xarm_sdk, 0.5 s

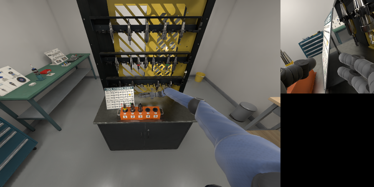R 999 -129 130, 9 99 -6, 87 -11 -48, 44, tips 0 -34 177, 15 33 178, -15 33 178. Base. Camera 145 -18 847, 78 -10 -62, -13 -99 0
arm.set_servo_cartesian([998.9, -129.1, 130.5, -97.2, -60.7, 1.3])
arm.set_gripper_position(245)
arm.move_thumb(0.0, -33.9, 176.6)
arm.move_index(15.2, 32.5, 177.9)
arm.move_middle(-15.2, 32.6, 178.3)
base.move(0.0, 0.0, 0.0)

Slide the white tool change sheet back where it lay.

arm.set_servo_cartesian([1002.6, -91.7, 129.1, -89.6, -59.9, -6.0])
arm.move_thumb(0.0, -34.2, 176.7)
arm.move_index(15.2, 32.1, 178.5)
arm.move_middle(-15.2, 32.5, 178.4)
